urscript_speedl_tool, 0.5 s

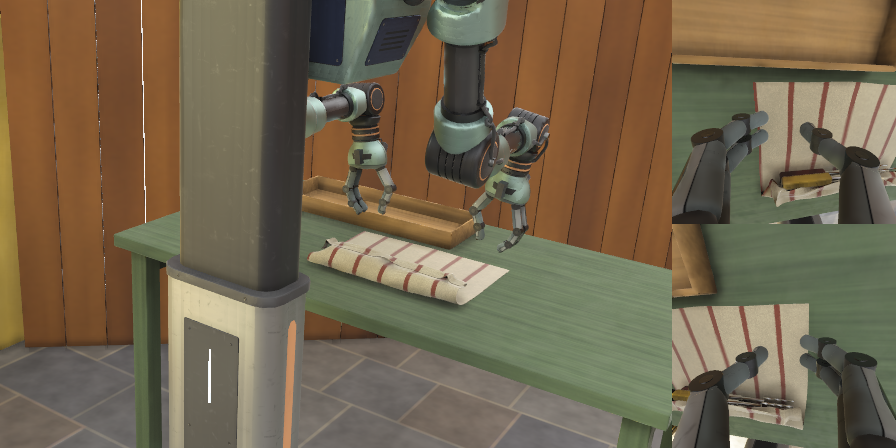R 350 582 1600, -14 99 9, 82 16 -54, 35, tips 0 -26 145, 12 26 147, -12 25 147. L 110 581 1758, 14 99 -9, 82 -17 -54, 34, tips 0 26 145, 12 -25 147, -12 -25 147. Base. Camera 660, 2 34 94, 100 -6 0

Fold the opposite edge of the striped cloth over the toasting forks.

speedl(in_tool([0.029, 0.002, 0.046, -0.11, -0.01, -0.02]), a=5) # right
rq_move(184) # right
set_thumb([0.000, 0.000, 0.000]) # right
set_index([0.000, 0.000, 0.000]) # right
set_middle([0.000, 0.000, 0.000]) # right
speedl(in_tool([0.027, -0.013, 0.047, 0.13, -0.01, 0.00]), a=5) # left
rq_move(185) # left
set_thumb([0.000, 0.000, 0.000]) # left
set_index([0.000, 0.000, 0.000]) # left
set_middle([0.000, 0.000, 0.000]) # left
set_base([0.000, 0.000, 0.000])
